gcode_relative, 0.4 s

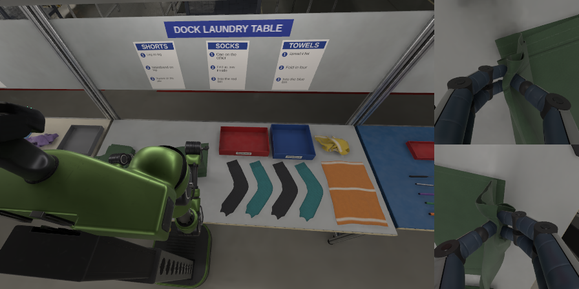R 430 -187 221, -6 -2 -100, -94 -34 6, 0, tips 0 -17 143, 12 -3 143, -12 -3 145. L 402 210 108, -8 3 -100, 94 -34 -8, 1, tips 0 11 145, 12 -7 147, -12 -7 147. Base. Camera -121 -406 1248, 55 9 -83, 8 -100 -5

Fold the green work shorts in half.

T1 G91 G1 X-25.8 Y-0.1 Z0.7 A0.3 B-0.9 C0.0 S0.0
T2 G91 G1 X-14.3 Y-0.4 Z1.2 A-0.3 B-1.0 C0.0 S0.0
